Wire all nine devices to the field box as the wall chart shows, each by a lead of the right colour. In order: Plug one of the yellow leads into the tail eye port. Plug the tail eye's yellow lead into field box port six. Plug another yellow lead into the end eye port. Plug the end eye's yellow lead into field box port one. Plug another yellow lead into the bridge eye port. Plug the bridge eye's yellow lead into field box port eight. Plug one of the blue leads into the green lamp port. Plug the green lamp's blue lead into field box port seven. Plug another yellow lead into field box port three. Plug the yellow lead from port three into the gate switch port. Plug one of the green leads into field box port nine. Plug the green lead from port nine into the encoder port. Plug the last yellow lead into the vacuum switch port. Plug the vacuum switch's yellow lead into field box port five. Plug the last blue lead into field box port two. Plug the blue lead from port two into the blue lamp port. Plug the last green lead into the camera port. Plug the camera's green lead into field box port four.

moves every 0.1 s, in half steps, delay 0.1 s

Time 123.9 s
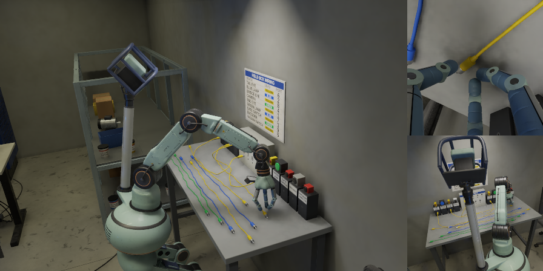C522 R558730586505597476591506542020t500466647i509505646m491505647e481632626

R500532500
R500518500
Rt500501500i504503504
Rt500502500i506503505m501502501
Rt500503500
Rt500505500i499499502m505498500
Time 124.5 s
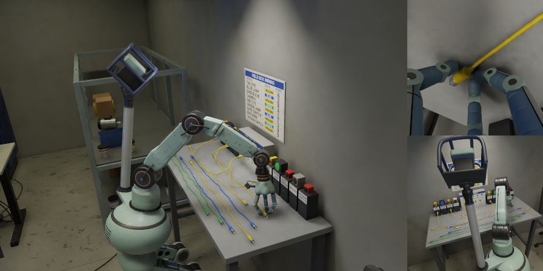C522 R558734587505597476590506542017t500466647i505503645m491504647e482633626

Rt500505500
Rt500505500i499499502m506498500
Rt500505500
Rt500505500
Rt500506498i493498496m511496494
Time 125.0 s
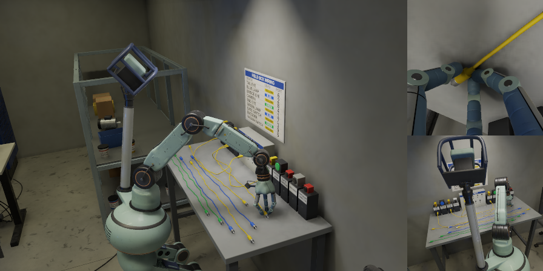C522 R559734587506597476591505542010t500473647i504501646m492503648e482632626

Rt500518492i479489484m525488481
Rt500528485i468483469m536481466
Rt500529483i466481464m538481462
Rt500529483m538481462
hold
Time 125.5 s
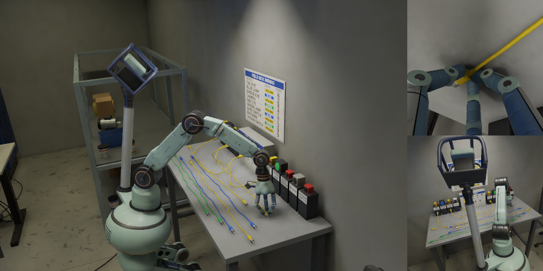C522 R559734586506597476591505542005t500478645i502500645m493501646e482633626

R496510497
R496492499
R498470500
R497446506500498500500t500526486i468483469m536482466
R494438515500494500500t500520490i474486477m531485475
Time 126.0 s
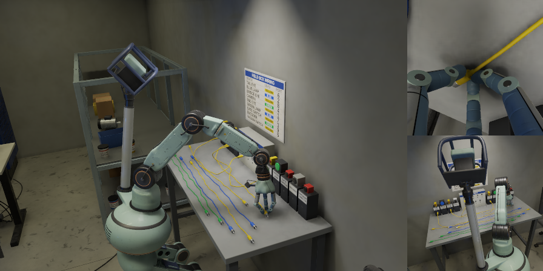C522 R559730586505597476590506542005t500478645i502500645m493501646e480630626

R484448530500484502500i474486478m530486476
R476458545500472502500t500519491
R468464558500466500500
R465466566500464500500
R465466568500464500500
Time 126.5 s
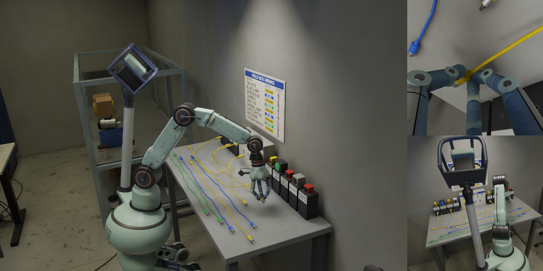C522 R553717598510597477579506561006t500477645i503501645m493501647e467621633

R463466568500462502500
R463466568500464502500t500521489i473485475m532485473
R465468566502464502500t500520490i474486477m531485475
R465468566502464502500i474486478
R463468568502464500500t500523488i471484473m533484471
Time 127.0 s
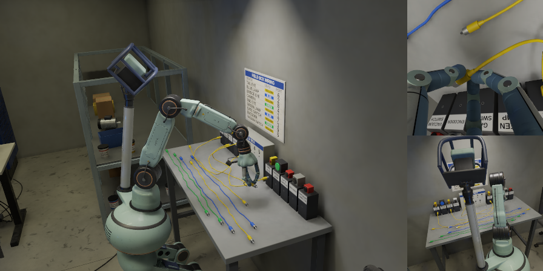C522 R543708616517597482553506585006t500477645i503500645m493501647e451613639

R465470566502464500500t500526486i468483469m536482466
R466474568500462502500t500528484i466482465m538481462
R470482569500462502500t500526485i468483468m537482465
R474488569502462500500t500520490i474486477m531485474
R478496570502464500500i475486478m530486475
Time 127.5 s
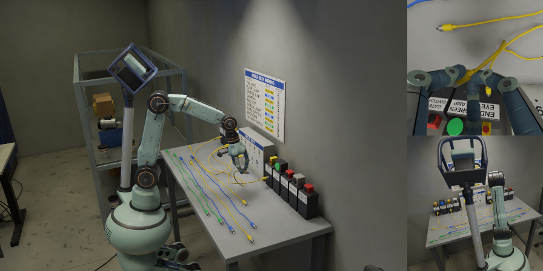C522 R534701635522597489521507598005t500478645i502500645m493501647e438609641

R480504570500464502500
R484510571500464502500i474486478
R488516573502464500500
R490522573502464500500t500523488i471484473m533484471
R492528574502462500500t500525486i468483469m536482466
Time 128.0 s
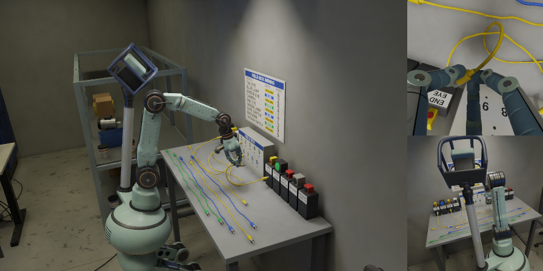C522 R530704655524597497487507599005t500478645i503500645m493501647e436609642

R496532576502462500500t500528484i466481465m538481462
R496534574502464500500
R498536572502464500500
R507536568502466500500
R526546558500474500500
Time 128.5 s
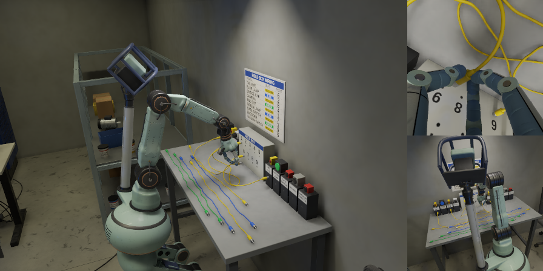C522 R529713675523597505454506588005t500478645i502500645m493501647e444611645

R544554546500486500500
R546550531
R536536517
R519518507
Rt500523488i471484473m534484470
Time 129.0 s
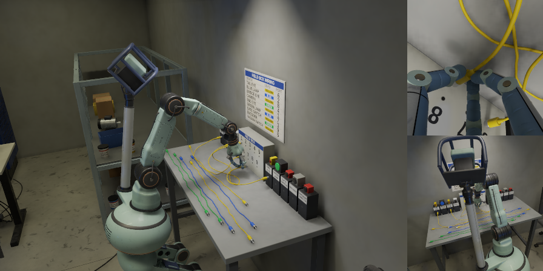C522 R538724684522597507446506584005t500478645i502500645m493501647e457617651

Rt500519491i475486478m530486476
hold
R500498500
R505490505502494498500
R513480510503488496500t500520490
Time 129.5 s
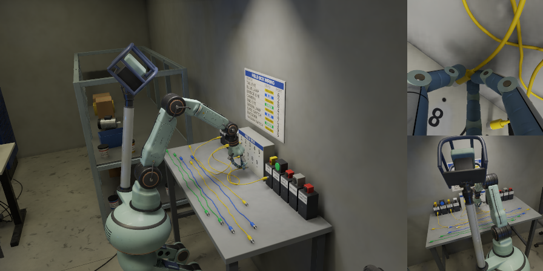C522 R539724685523597508445506584006t500477645i503500645m493501647e457617651

R517482510503490496500
R517490508502494498500
R511496506
hold
hold
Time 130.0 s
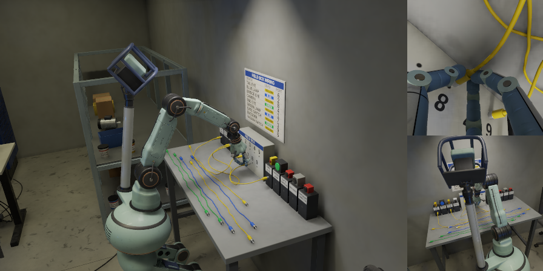C522 R543721687524596511440506580006t500477645i503500645m493501647e458617651

hold
R502500500
R506500503
R510500503
R512500504
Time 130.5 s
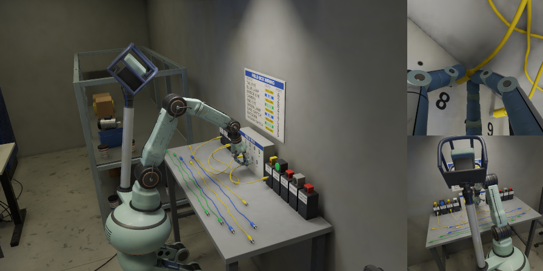C522 R544721687524596511440506580006t500477645i503500645m493501647e458618651

R512500504
R514500504
R517500506t500523488i471485473m533484471
R519500507t500526486i468483469m536482467
R517500506t500528484i465481464m538481462
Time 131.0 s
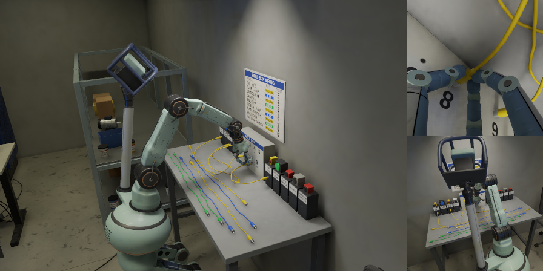C522 R546721688523597511440505580005t500478645i504501646m494501647e461619652

R513500506500498498500
hold
R508500503
R508500503500500498500
R502500500
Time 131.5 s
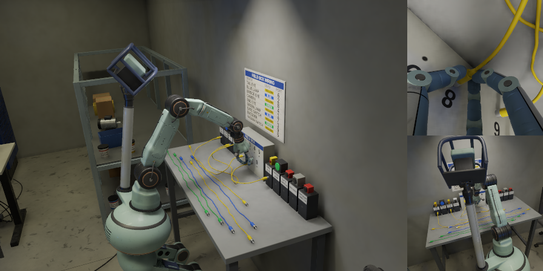C522 R547721688524597510440506580005t500478645i504501645m494501647e461619652

R498500500
R498500500
R498500500t500525486i467482468m536482465
Rt500520490i473485476m531485474
Rt500519491i474486478m530485476
Rt500501498i489495492m514494490
Rt500483499i505504501m498504499
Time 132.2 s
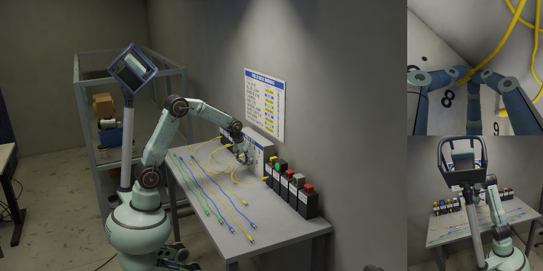C522 R546721688524596511440506580005t500478645i503501645m493501647e460619652

Rt500485498
Rt500483498m499504500
Rt500497501
Rt500504503
hold
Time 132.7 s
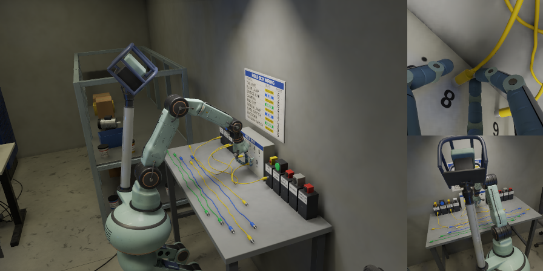C522 R546721688524596511440506580023t500460644i508504646m492505647e460619652

hold
hold
hold
R494480497
R489460490500502500500
